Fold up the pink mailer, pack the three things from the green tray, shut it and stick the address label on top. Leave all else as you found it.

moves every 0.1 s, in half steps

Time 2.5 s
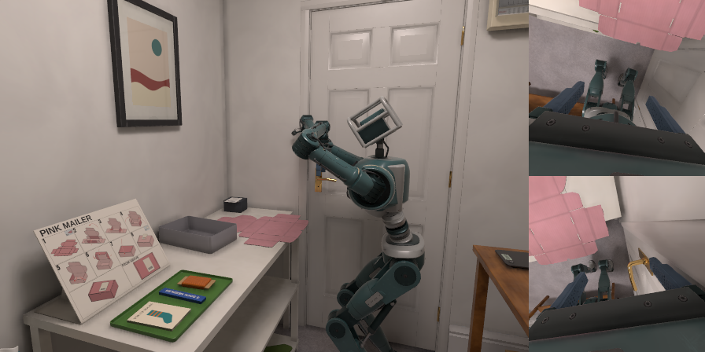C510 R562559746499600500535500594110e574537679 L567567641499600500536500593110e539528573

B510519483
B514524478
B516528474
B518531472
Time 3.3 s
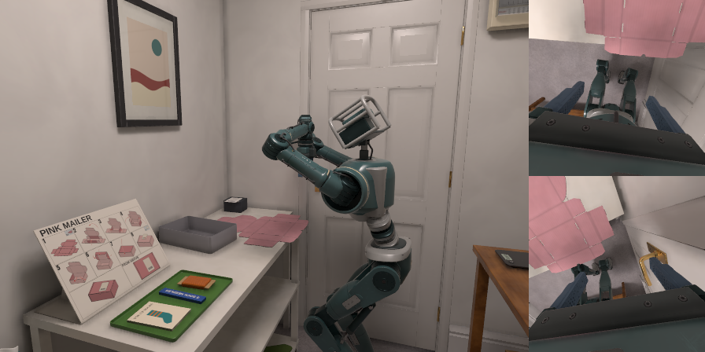C510 R558558739499600500550500587110e561537671 L547567635500600500550500587110e510528572

B514524478
B511520483
B507514488
B503507494
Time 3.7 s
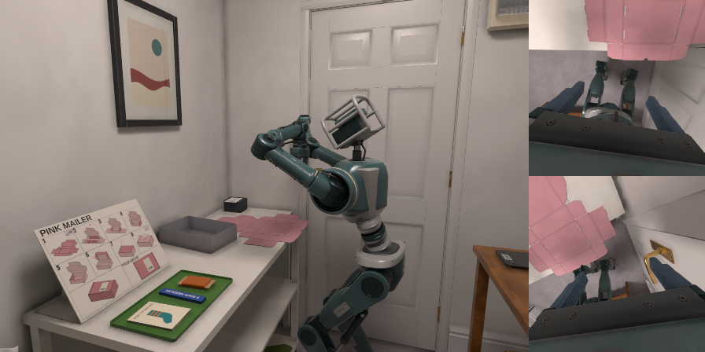C510 R557558736499600500554500584110e556537669 L540567633500600500554500584110e499528573

hold
hold
hold
hold
hold
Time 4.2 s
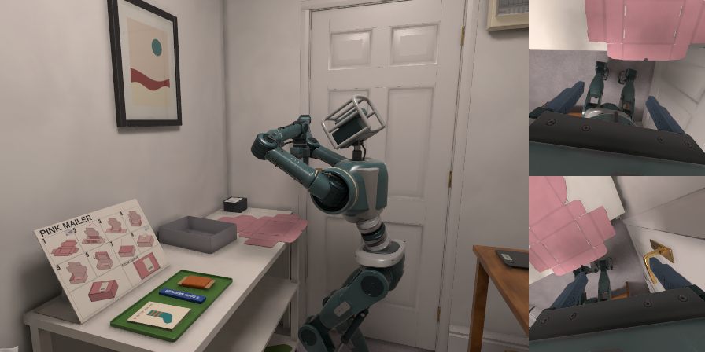C510 R557558736499600500554500584110e556537669 L541567633500600500554500584110e499528573

L500500502
L495500507504502500500
L490500517510504501500
L482500530518506504500e499498490
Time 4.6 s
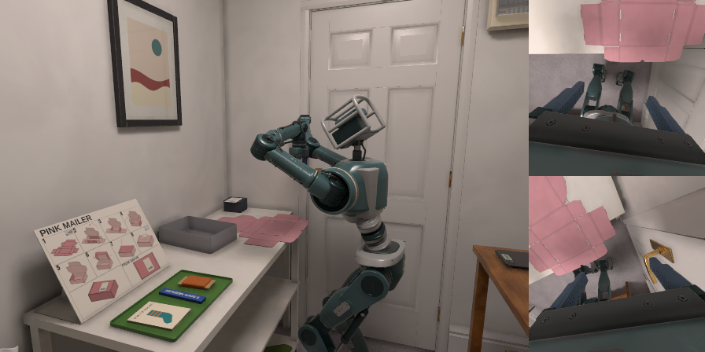C510 R557558736499600500554500584110e556537668 L539567636499600505556496583110e499529572

L475500543523510507500e500496486
L465496552529514510500e498500484
L454490561535516514500e496502481
L445480568540520521500e495502477
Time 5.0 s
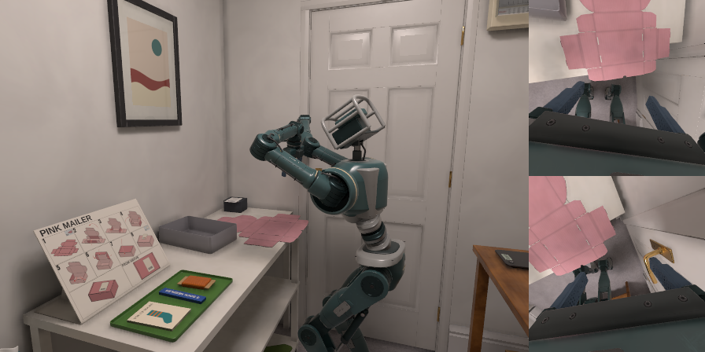C510 R557558736499600500554500584110e556537668 L531566648492595529566483573110e498529569

L437470573545524528500e495502475
L428458576548530536500e495502471
L422446575547534546500e496502469
L419432569547536556500e496504467
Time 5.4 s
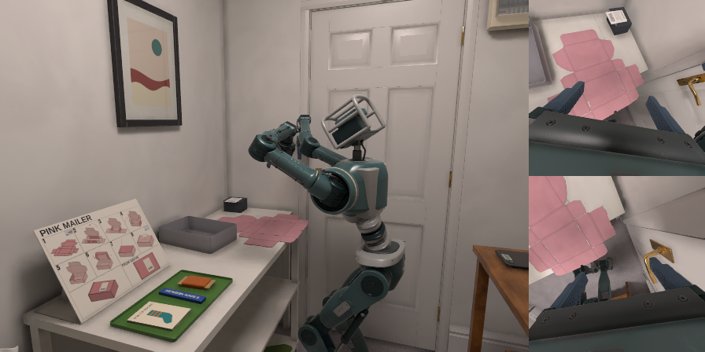C510 R557558736499600500554500584110e556537668 L515556665479575563586484549110e497529564

L420418561546538566500e496506465
L423408549543538578500e496506463
L433400536538538587500e497506461
L447398522532538597500e499506460
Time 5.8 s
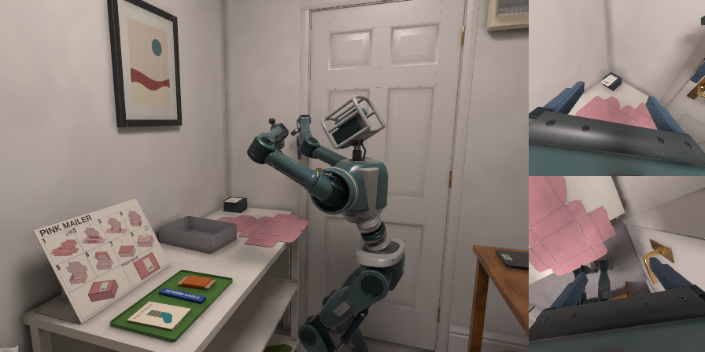C510 R557558736499600500554500584110e556537668 L500535675469534589593529521110e496530556

L461404509527536604500e499510460
L478414497523534612500e499512460
L496428487516532615500e499512460
L510448481512528616500e499512462
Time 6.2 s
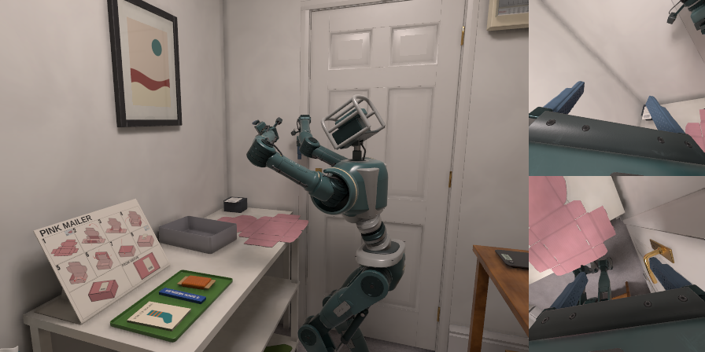C510 R557558736499600500554500584110e556537669 L497518674482496598545589512110e496532547

L519472476508526618500
L526496471502524617500
L528518467498524613500
L526538465495524608500
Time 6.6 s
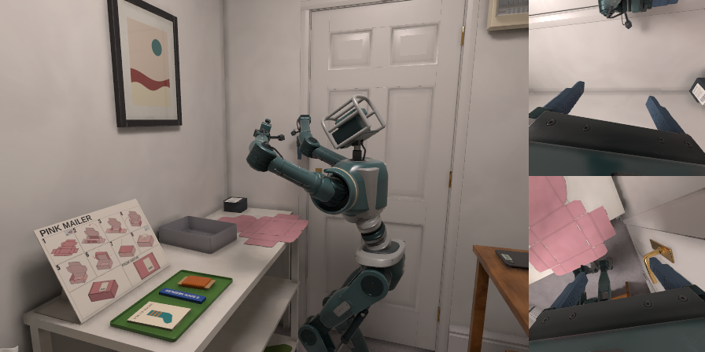C510 R557558736499600500554500584110e556537668 L502519667510490599463592513110e497535539

L523556464491524604500
L517568464490524598500
L509576461489522589500
L501580460486522579500
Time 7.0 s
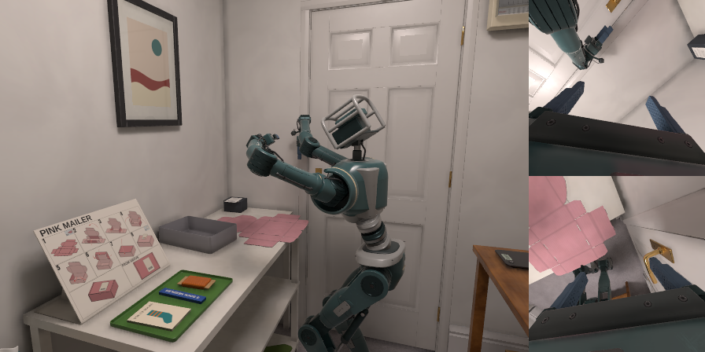C510 R557558736499600500554500584110e556537668 L505534659528510596414546520110e497538533

L495578459485522571500
L491574461484520561500
L489568462486518551500
L488558466487516543500
